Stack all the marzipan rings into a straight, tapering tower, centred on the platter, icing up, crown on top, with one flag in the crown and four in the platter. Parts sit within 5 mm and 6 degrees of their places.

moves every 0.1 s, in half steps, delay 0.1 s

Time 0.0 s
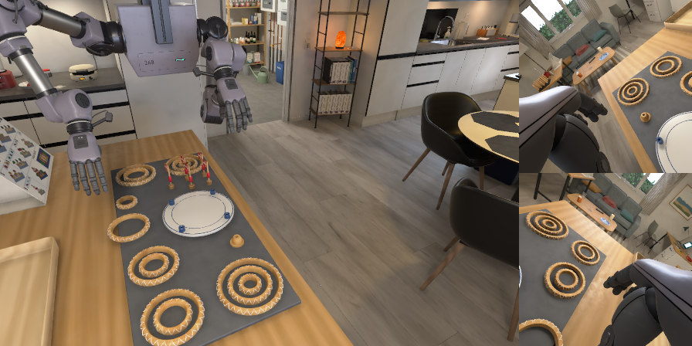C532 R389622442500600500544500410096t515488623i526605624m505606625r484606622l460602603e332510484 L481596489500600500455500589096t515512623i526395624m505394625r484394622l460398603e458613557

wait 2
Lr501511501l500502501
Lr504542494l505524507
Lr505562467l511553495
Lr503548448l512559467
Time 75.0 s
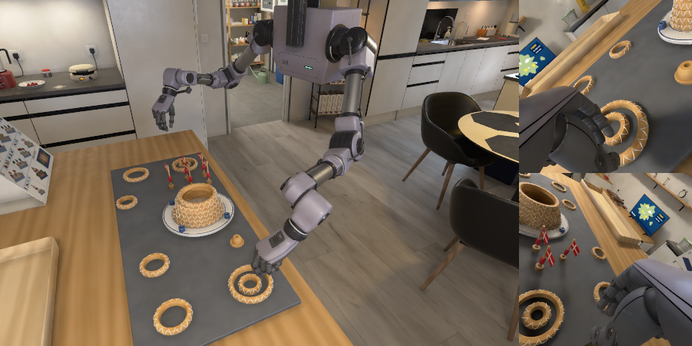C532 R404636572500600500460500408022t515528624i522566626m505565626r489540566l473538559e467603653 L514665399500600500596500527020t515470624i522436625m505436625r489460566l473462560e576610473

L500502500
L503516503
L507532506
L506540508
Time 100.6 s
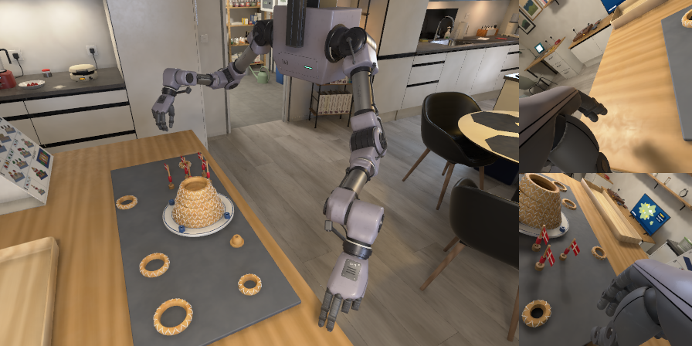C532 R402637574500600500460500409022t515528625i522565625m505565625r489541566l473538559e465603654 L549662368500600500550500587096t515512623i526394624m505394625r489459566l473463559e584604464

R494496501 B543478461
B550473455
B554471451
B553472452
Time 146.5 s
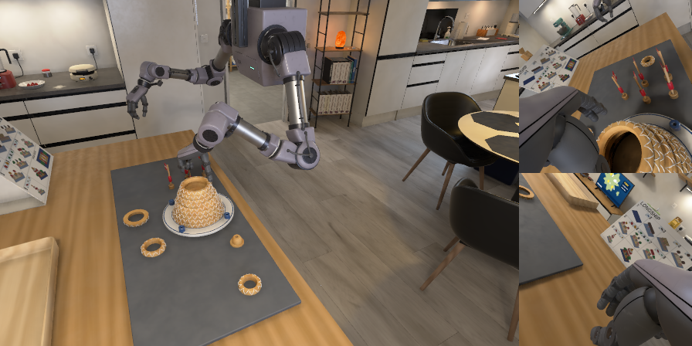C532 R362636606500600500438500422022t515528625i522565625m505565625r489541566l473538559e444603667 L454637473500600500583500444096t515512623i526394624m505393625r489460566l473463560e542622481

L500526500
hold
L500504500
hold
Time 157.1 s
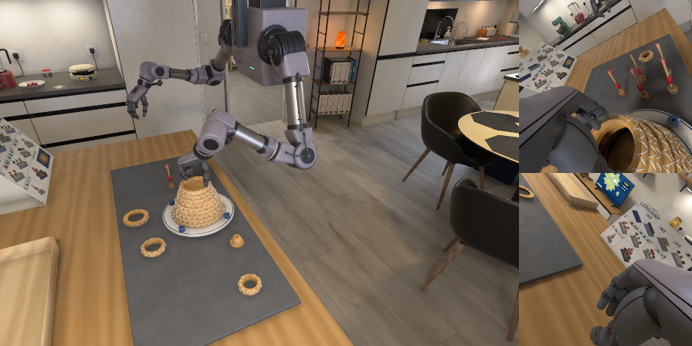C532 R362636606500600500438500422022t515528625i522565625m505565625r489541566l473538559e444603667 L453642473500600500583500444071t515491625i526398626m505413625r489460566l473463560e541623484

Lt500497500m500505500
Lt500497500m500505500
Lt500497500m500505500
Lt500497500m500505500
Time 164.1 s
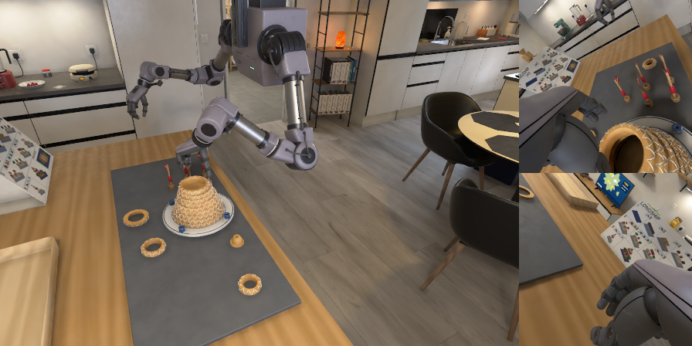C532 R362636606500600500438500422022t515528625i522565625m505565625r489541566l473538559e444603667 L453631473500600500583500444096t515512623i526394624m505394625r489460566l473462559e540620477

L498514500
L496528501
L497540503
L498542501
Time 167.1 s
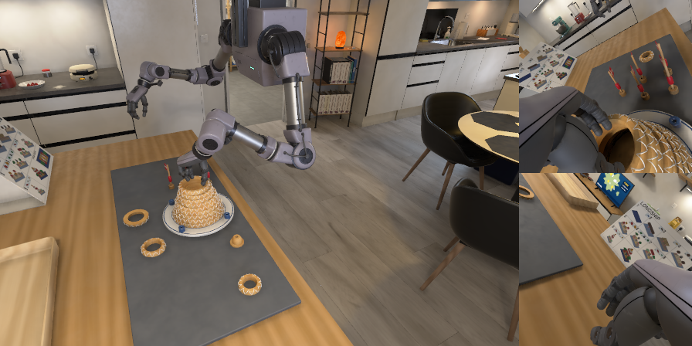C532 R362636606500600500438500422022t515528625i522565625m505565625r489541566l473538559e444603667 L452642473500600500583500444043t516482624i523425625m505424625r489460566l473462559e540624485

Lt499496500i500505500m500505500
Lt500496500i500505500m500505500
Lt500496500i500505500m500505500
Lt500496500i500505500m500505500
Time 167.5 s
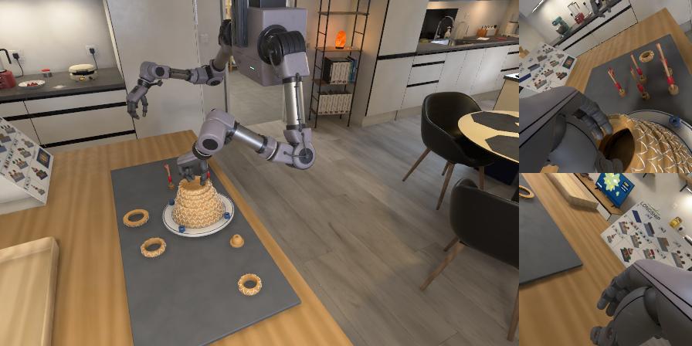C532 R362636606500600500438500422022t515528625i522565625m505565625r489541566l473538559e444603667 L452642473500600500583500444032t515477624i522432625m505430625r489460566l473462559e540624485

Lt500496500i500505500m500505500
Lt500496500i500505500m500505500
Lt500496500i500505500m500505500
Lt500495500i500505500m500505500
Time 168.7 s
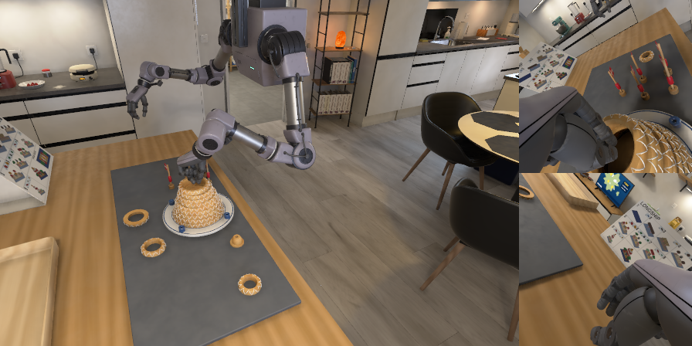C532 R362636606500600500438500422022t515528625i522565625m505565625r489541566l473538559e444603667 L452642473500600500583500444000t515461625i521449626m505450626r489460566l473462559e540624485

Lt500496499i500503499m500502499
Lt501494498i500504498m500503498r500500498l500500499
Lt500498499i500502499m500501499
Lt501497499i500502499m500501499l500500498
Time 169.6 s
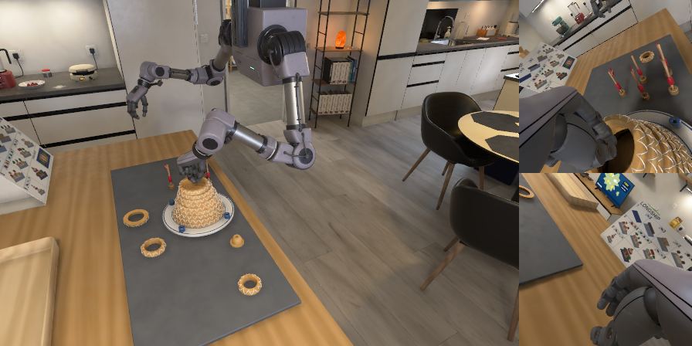C532 R362636606500600500438500422022t515528625i522565625m505565625r489541566l473538559e444603667 L452640473500600500583500444000t515459624i521449626m505450625r489459562l473461556e540624484

L500458500l500500499
L510458476500502498500
L529466439499506494500
L546480404498508489500
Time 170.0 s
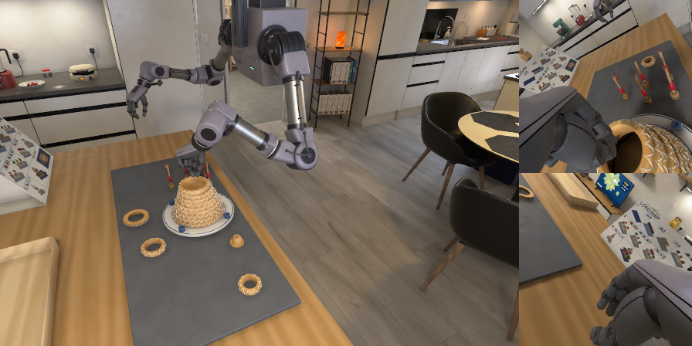C532 R361636606500600500438500422022t515528625i522565625m505565625r489541566l473538559e444603667 L455633468502600499582498442000t515459624i521449626m505450625r489459561l473461555e545615469

L554492390499510487500
L555500386499514487500
L555502384499516485500
L558504382498516483500
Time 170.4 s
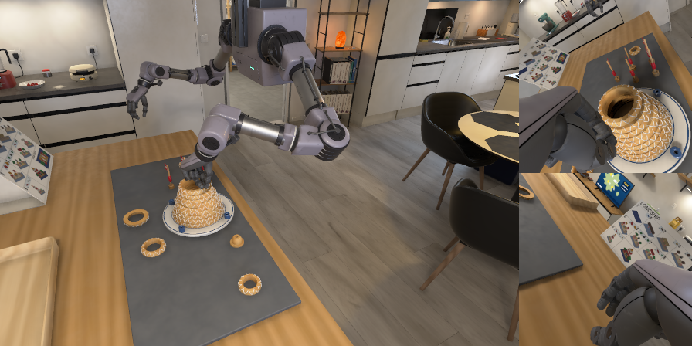C532 R362636606500600500438500422022t515528625i522565625m505565625r489541566l473538559e444603667 L467632445511599498575490435000t515459624i521449626m505450625r489459561l473461555e556588446

L559506385496516483500
L563508392496518483500
L569508393495520480500
L578508400493520480500
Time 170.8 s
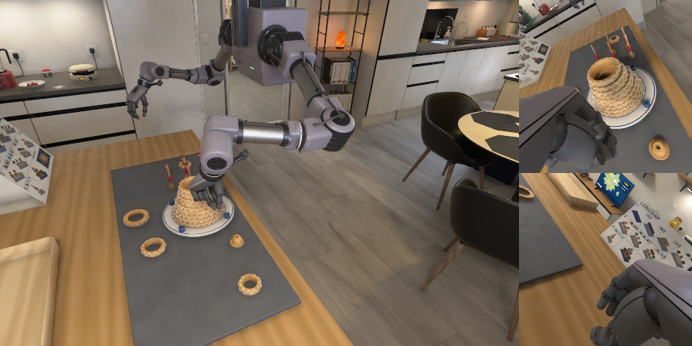C532 R362636606500600500438500422022t515528625i522565625m505565625r489541566l473538559e444603667 L480633421523597493565479427000t515459624i521449626m505450625r489459561l473461555e554581441

L584510409493518480500
L598510417493518480500
L603510432490520481500
L610512438490520481500
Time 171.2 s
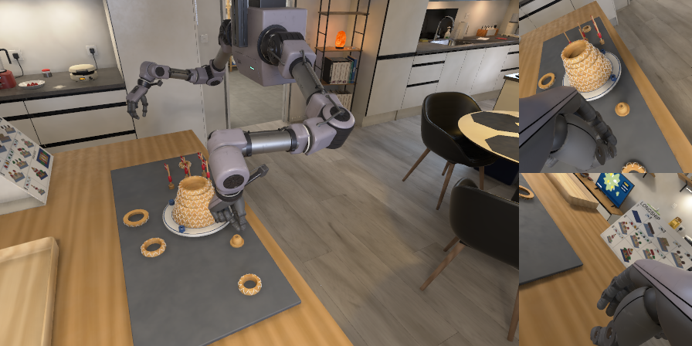C532 R362636606500600500438500422022t515528625i522565625m505565625r489541566l473538559e444603667 L500635403534593484551468420000t515459624i521449626m505450625r489459561l473461555e556576439

L610512436490518481500
L603508431490516483500
L599504423489516485500
L597504417491516485500
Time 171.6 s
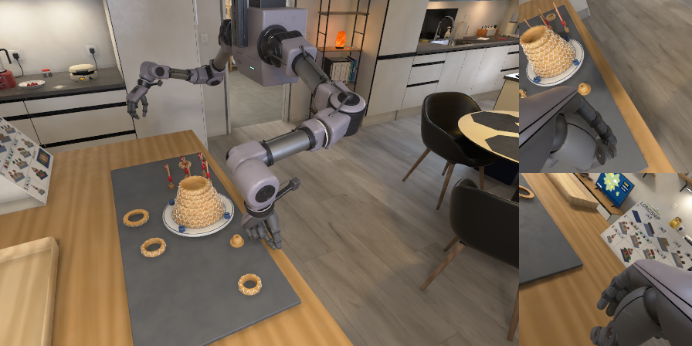C532 R362636606500600500438500422022t515528625i522565625m505565625r489541566l473538559e444603667 L523636388542587474537457417000t515459624i521449626m505450625r489459561l473461555e560568438

L591504413491514487500
L577504422492512490500
L561502435494510490500
L537502458496506493500
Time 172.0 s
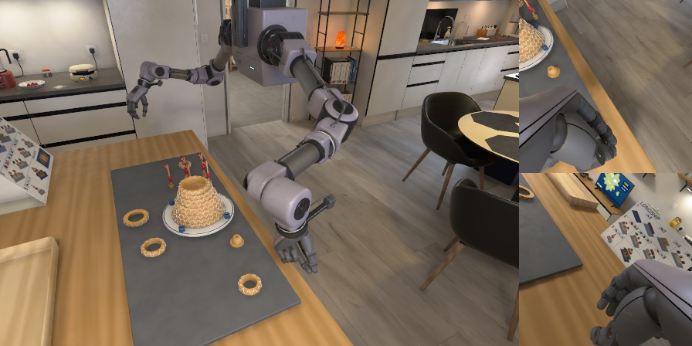C532 R362636606500600500438500422022t515528625i522565625m505565625r489541566l473538559e444603667 L540637371545583466526451417000t515459624i521449626m505450625r489459561l473461555e552576438

hold
L501502496
L498502500
hold
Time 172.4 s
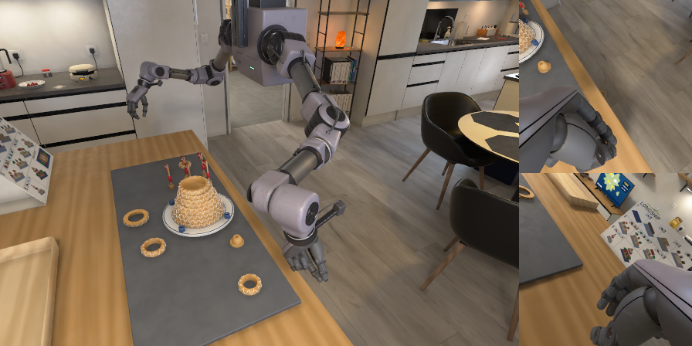C532 R362636606500600500438500422022t515528625i522565625m505565625r489541566l473538559e444603667 L542637369546581465524450417000t515459624i521449626m505450625r489459561l473461555e550578438

hold
hold
R501498494t500499500i500501500m500501500 L472496520t500497499i500502499m500500501
R505494489t500495500i500505500m500505500 L447492541t500512503i501487503m500485504r500500501l500500501
R506492483500502500500t500492500i501508500m500508500 L422490559501496502500t500535503i503463503m500464504r500501504l500501503
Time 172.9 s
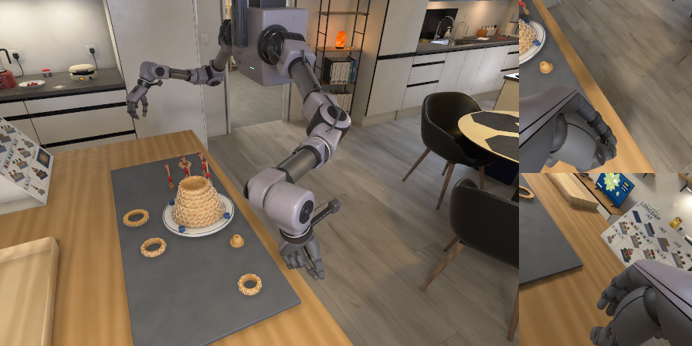C532 R362636605500600500438500422025t515527625i522567625m505567625r489541566l473538559e444604666 L537636373546581464524449417000t515461624i521446626m505446627r489459561l473461555e553577439

R507490481t500490500i501510500m500510500 L409488570503492503500t500549499i505451499m500449499r500501505l500501504
R509490480t500489500i501511500m500511500 L399488576505490505500t500539496m500462497l500501504
R509488480500502500500t500489500i501511500m500511500 L399486576505486505500i502481496m500479496l500500502
R511488474t500489500i501511500m500511500 L399486576506482508500
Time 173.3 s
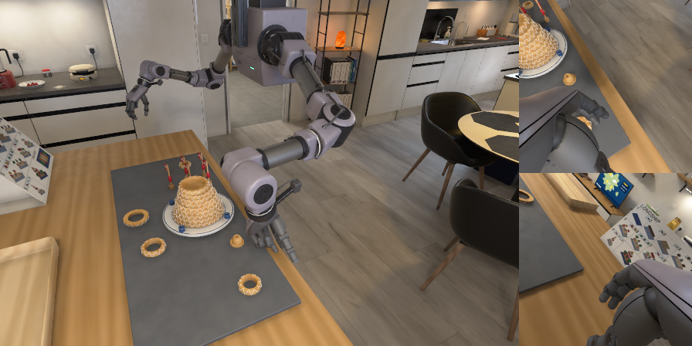C532 R364634601500600500437500422052t515513625i524581625m505581625r489541566l473538559e444607662 L517633388546583469531452418096t515510624i526398625m505396626r489460566l473463559e553579440

R510486469500502500500t500489500i501510500m500510500 L398486574506478510500
R512486468500504500500t500489500i501510500m500510500 L398486574507472512500
R514484468500504500500t500489500i501510500m500511500 L397486576507468514500
R514484466500504500500t500489499i501510500m500511500 L400484572506464518500
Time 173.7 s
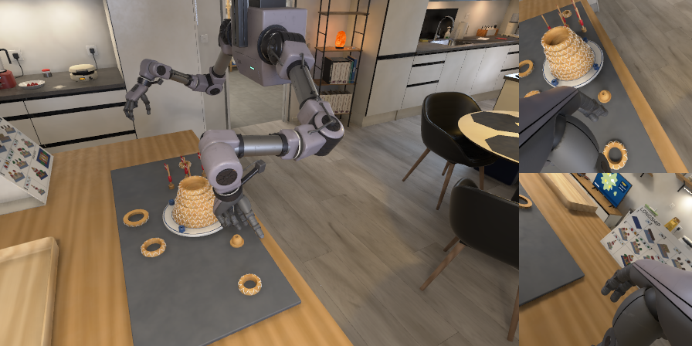C532 R366631594500600500435500424080t514499625i525595626m505595626r489541566l473538559e444613653 L495631404544588481550458424096t515512623i526397625m505394625r489460566l473462560e546586442

R514486466t501490498i501509499m500511499 L402486573507458520500
R512486466500504500500t501492499i501507499m500508500 L402486573507452522500
R512484468500504500500 L402486571504450524500
R511484470 L409486570502448525500
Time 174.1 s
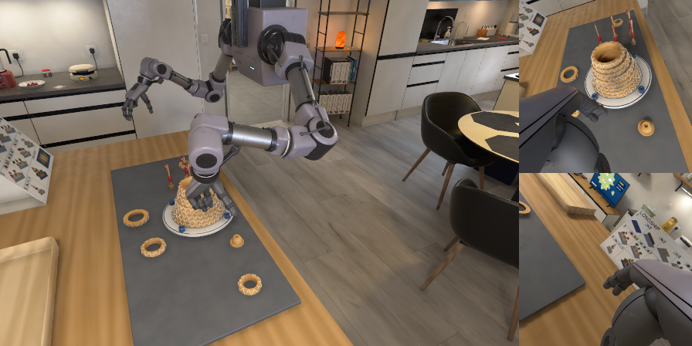C532 R369627587500600500433500426096t515489623i526606624m505606625r489541566l473538559e445619641 L474628420534594497577470443096t515512623i526397625m505394625r489460566l473462560e544590443

R511486472500502500500 L411488569499446529500
R511488474 L413488569497446528500
R510488476500502500500 L414490567495446528500
R509490480 L411490571491446527500
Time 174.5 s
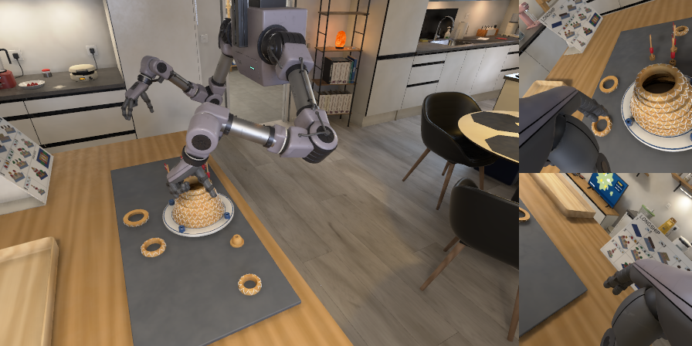C532 R371625582500600500432500427096t515488623i526606624m505607626r489541566l473538559e446622630 L456625434516599504596485477096t515512623i526397625m505394625r489460566l473462560e545597449

R509492482500502500500 L413488569490450524500
R506492485 L424488560491458518500
R503494486 L439490547493468513500
L464496530494482507500
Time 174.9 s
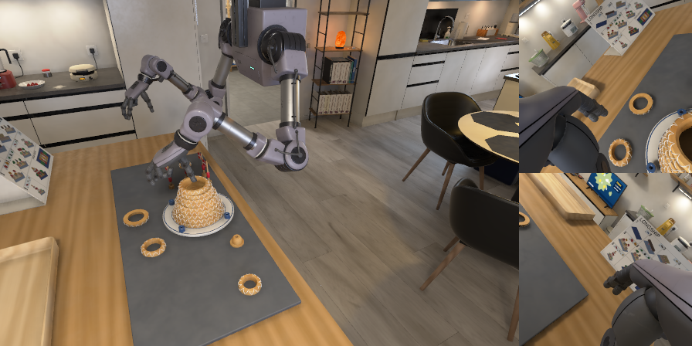C532 R373623578499600500431500427096t515488623i526606624m505607626r489541566l473538559e447624623 L439623447501600501600499509096t515512623i526397625m505394625r489460566l473462560e525619473

hold
hold
R500500498 L500500498
hold
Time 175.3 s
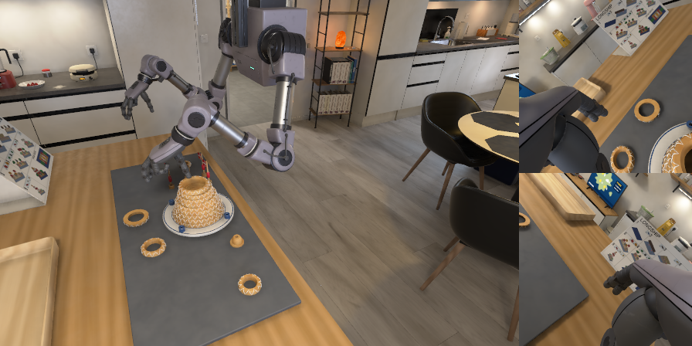C532 R373623578500600500431500427096t515488623i526606624m505607626r489541566l473538559e447624622 L438623448500600500599500511096t515512623i526397625m505394625r489460566l473462560e521621477

hold
hold
R502500500
hold
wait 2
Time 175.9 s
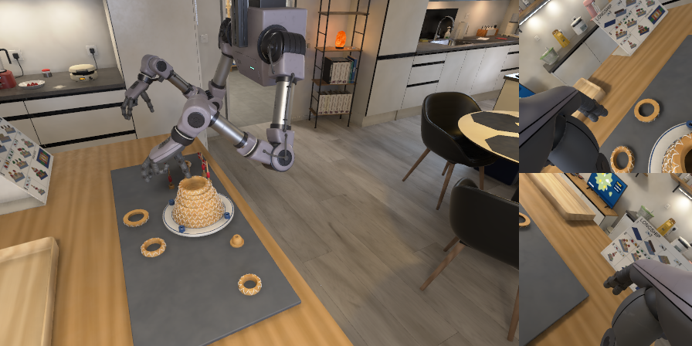C532 R373623578500600500431500427096t515488623i526606624m505607626r489541566l473538559e447624623 L438623448500600500599500511096t515512623i526397625m505394625r489460566l473462560e521621477

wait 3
B499500501
B499501505
B498502511
B498504518
B497505524
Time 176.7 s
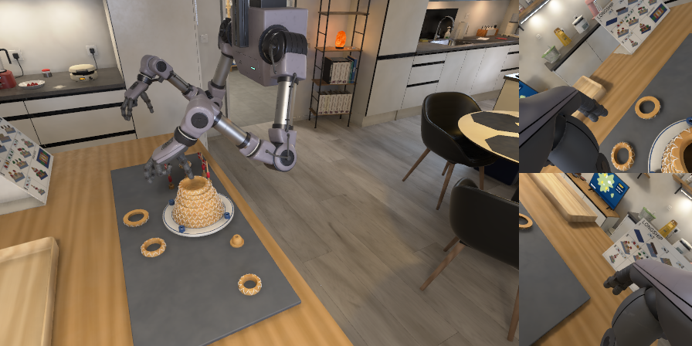C532 R374623574500600500433500425096t515488623i526606624m505607626r489541566l473538559e446624620 L442623446500600500599500514096t515512623i526397625m505394625r489460566l473462560e525621477

B496505530
B494506536
B494507541
B493508546
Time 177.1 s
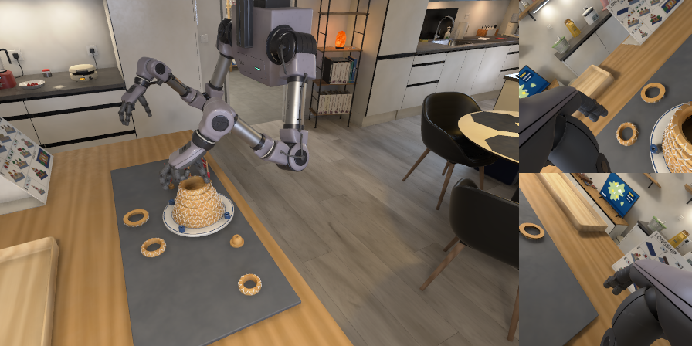C532 R377623559500600500441500419096t515488623i526606624m505607626r489541566l473538559e444624612 L458623438500600500597500524096t515512623i526397625m505394625r489460566l473462560e537621478

B493509552
B492510557
B491511563
B490512567
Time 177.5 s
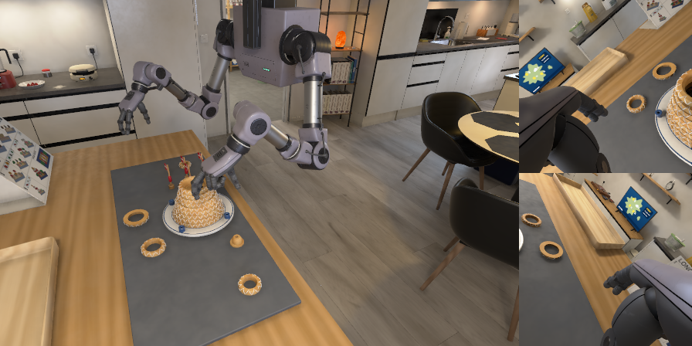C532 R385623535500600500455500411096t515488623i526606624m505607626r489541566l473538559e443624598 L484623429500600500592500539096t515512623i526397625m505394625r489460566l473462560e556621481

B489512571
B489513573
B489513577
B488514580
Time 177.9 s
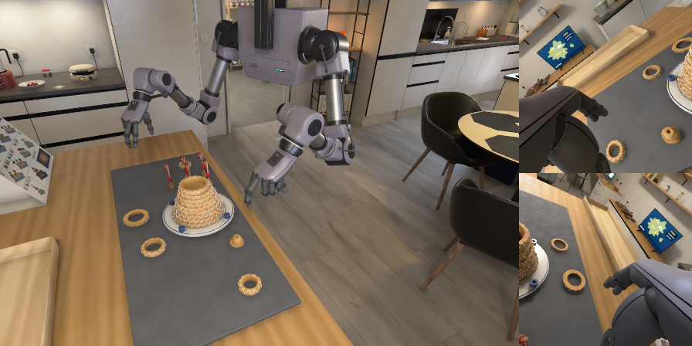C532 R402623506500600500475500403096t515488623i526606624m505607626r489541566l473538559e445624581 L521623424500600500581500558096t515512623i526397625m505394625r489460566l473462560e580621490

B487514583
B487515586
B487515588
B487515588
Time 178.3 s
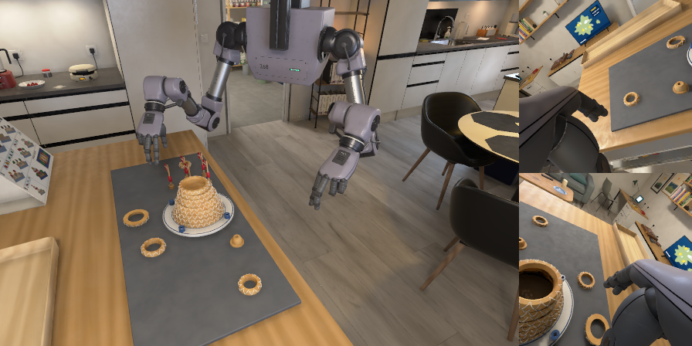C532 R428623478500600500500500400096t515488623i526606624m505607626r489541566l473538559e452624561 L565623428500600500565500576096t515512623i526397625m505394625r489460566l473462560e606621507

B487515587
B487515589
R502500500 B487515588
B487515587
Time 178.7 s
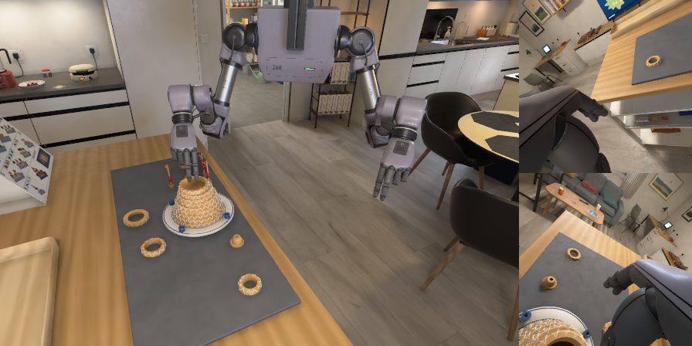C532 R462623457500600500525500403096t515488623i526606624m505607626r489541566l473538559e464624543 L607623444500600500543500590096t515512623i526397625m505394625r489460566l473462560e626621530

B487515587
B487515585
B487515585
B487514584
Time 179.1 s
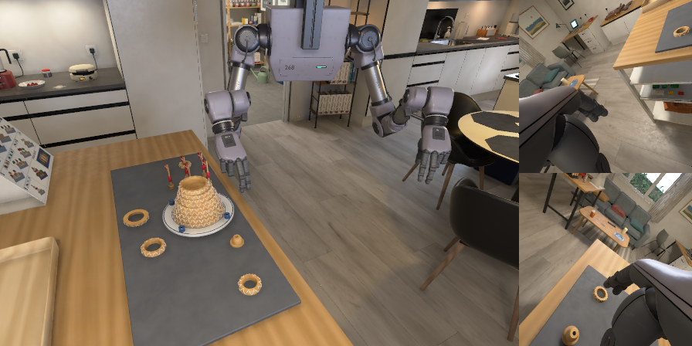C532 R499623446500600500549500413096t515488623i526606624m505607626r489541566l473538559e479624529 L642623468500600500519500598096t515512623i526397625m505394625r489460566l473462560e640621557

B488514581
B489513577
B489513574
B489512571
